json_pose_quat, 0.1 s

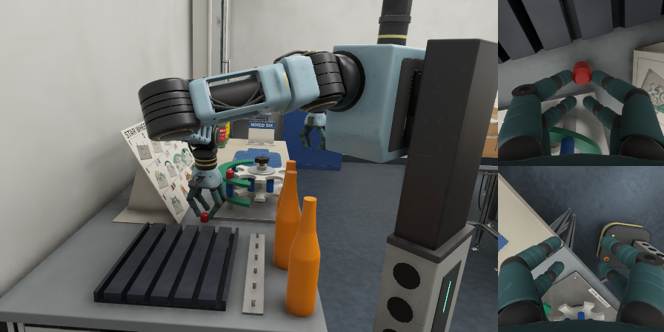R 462 -307 122, -2 -3 -100, -99 -14 2, 45, tips 19 -31 131, 19 31 131, -19 31 131, -19 -31 131. L 395 253 22, 5 -8 -100, 87 50 0, 20, tips 19 19 131, 19 -17 131, -19 -13 129, -19 10 129. Base. Camera -345 778 426, 71 -65 -29, -67 -75 4
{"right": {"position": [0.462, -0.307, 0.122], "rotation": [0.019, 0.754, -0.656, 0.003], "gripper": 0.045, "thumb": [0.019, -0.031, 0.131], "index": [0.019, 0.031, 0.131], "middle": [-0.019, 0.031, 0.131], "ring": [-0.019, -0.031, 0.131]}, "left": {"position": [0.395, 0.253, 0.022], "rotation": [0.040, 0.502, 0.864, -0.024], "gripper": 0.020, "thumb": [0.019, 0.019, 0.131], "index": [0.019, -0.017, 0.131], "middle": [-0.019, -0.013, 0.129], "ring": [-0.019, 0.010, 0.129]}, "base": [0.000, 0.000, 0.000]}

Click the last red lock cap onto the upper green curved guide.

{"right": {"gripper": 0.046, "ring": [-0.019, -0.032, 0.131]}, "left": {"position": [0.426, 0.234, 0.070], "rotation": [0.040, 0.520, 0.853, -0.025], "gripper": 0.005, "thumb": [0.019, 0.017, 0.130], "index": [0.019, -0.013, 0.130], "middle": [-0.019, -0.015, 0.130], "ring": [-0.019, 0.012, 0.130]}}
